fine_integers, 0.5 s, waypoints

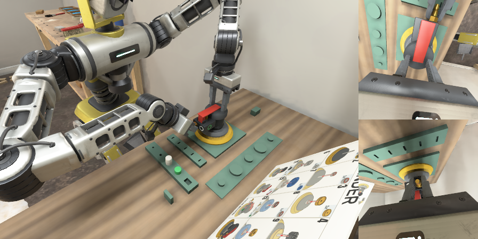R 360 32 864, 14 69 -71, -98 20 0, 17. L 395 138 914, 0 0 -100, -98 20 0, 42. Base. Camera 639 -371 1289, -50 60 -63, 78 63 -1
35956,3155,86385,-15604,19058,6463,1740,39512,13762,91444,-19911,24269,0,4191,0,0,0

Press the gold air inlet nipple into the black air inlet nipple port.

36191,3703,86386,-15548,19008,6490,1006,39512,13744,90743,-19925,24262,-34,4180,-7,6,3
